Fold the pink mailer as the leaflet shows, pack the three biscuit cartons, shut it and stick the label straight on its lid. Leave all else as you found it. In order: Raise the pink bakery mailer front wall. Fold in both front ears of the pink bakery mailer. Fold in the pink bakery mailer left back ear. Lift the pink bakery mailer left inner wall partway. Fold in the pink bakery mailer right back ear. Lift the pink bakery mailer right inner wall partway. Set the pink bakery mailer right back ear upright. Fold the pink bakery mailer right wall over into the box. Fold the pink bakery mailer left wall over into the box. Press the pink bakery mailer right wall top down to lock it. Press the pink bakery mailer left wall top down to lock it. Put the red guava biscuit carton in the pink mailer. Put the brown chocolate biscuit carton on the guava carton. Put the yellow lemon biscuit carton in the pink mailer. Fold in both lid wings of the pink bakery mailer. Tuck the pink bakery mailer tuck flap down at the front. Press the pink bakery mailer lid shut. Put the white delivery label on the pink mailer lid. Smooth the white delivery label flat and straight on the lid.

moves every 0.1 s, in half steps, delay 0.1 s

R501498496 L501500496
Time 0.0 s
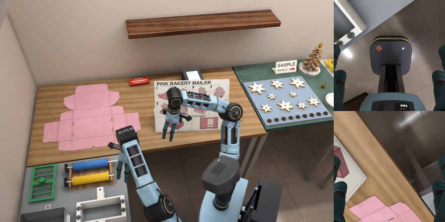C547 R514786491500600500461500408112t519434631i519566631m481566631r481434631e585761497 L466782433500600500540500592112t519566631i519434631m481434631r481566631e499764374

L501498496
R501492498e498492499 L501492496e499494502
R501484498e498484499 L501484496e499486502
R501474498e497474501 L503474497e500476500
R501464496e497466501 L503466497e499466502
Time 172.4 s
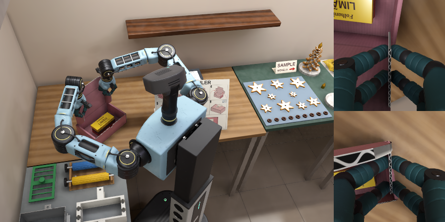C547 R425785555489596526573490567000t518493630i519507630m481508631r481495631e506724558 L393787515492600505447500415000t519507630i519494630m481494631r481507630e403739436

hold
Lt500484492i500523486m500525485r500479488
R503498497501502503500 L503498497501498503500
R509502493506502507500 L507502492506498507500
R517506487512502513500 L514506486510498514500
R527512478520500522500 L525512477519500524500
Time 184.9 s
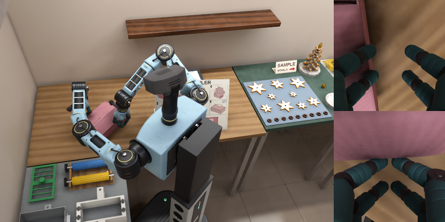C547 R444813523486599510561501579003t519491631i519510631m481509631r481491631e506723557 L388812537487599510422483560032t518526631i519477631m481478631r481525631e417756458

R473498520 Li500488502
Rt500498500 Lm500484502
Li500488502m500484502
R498498499t500499500 Li500488502m500483502
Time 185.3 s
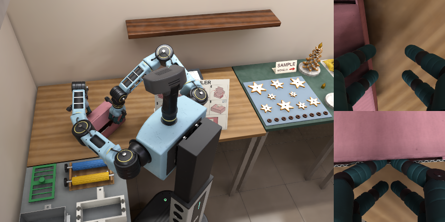C547 R439812527486599510561501579004t519489632i519509631m481509631r481491631e505724557 L388811537487599510422483560033t518526631i519476631m481478631r481525631e417756458

Lm500483502
Li500488501m500483502
Li500488501m500483502
R500498500502498501500t500499500 L505506493507498509500m500482502
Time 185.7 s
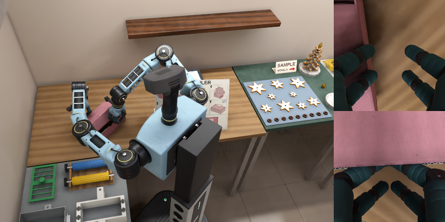C547 R438812527486599510561501579003t519490631i519509631m481509631r481491631e505724557 L388811537487599510422483560034t518526631i519475631m481476631r481525631e417756458

R501498503502494501500 L507500488519494528500
R503500503505492504500t500499500 L511496481530492541500
R504502501507494509500t500500501 L514498480533494544500
R505504498512496515500e505484498 L515498482531498539500i500495501
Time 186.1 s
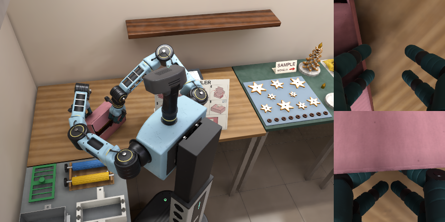C547 R439812528485598511558500581003t519490631i519509631m481509631r481491631e505723558 L388810536472594519424466555040t518526631i519469632m481471632r481525631e410758448

R508506496516500521500 L516500487526500535500m500489500
R508506495518500526500 L515504488523500532500i500498500m500490500
R509506493519500528500t500500499 L515506488523500532500i500499500m500491500
R507502492518500528500 L512506490523500532500i500503499m500493500
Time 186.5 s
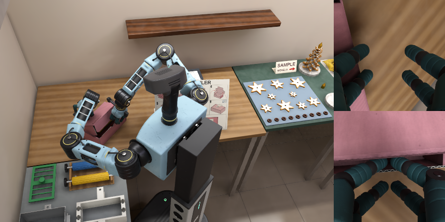C547 R440813527473595519558500582003t518490632i519509631m481509631r481491631e506720556 L389808535455583532432445548042t518526631i519468632m481470632r481525631e406759441

R509500493515500523500 L512508490522500534500i500504500m500494500
R520496492 L512508491522502534500i500504500m500494500
R540490495t501500500e520482503 L512510491523502536500m500494500
R565480509498500495500 L512510491525502537500i500503499m500494500e498516487
